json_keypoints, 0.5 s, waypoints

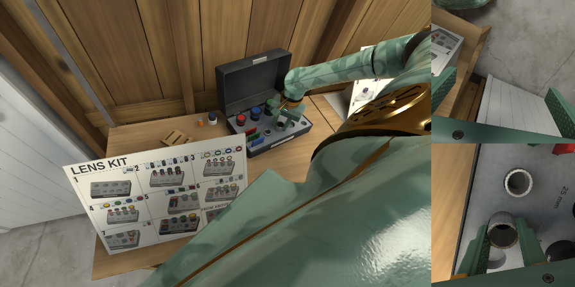R 293 -565 863, 0 0 -100, 97 25 0, 32. L 363 267 1127, -1 1 -100, 30 95 1, 110. Base. Head -42 55. Camera 95 -49 1444, 43 -38 -82, -67 -74 0
{"right": {"points": [293.3, -565.5, 982.5, 268.1, -571.8, 862.5, 318.5, -558.6, 862.6]}, "left": {"points": [363.2, 266.6, 1247.1, 382.0, 329.5, 1127.5, 343.3, 205.4, 1126.8]}, "base": [0.0, 0.0, 0.000], "head": [-0.734, 0.959]}

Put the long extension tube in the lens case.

{"right": {"points": [294.1, -565.0, 978.3, 284.4, -567.3, 858.3, 303.7, -562.2, 858.3]}, "left": {"points": [363.3, 266.7, 1247.1, 382.0, 329.6, 1127.5, 343.3, 205.5, 1126.7]}, "base": [0.0, 0.2, 0.000], "head": [-0.732, 0.958]}
